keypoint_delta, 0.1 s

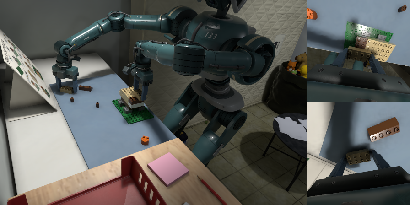R -364 632 1012, 1 100 1, 97 0 -24, 75. L -3 545 887, -1 100 -1, -52 0 86, 62. Base. Camera 659, 6 55 83, 99 -11 0

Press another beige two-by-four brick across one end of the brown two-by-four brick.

R500500500 L500508500505500492495500508
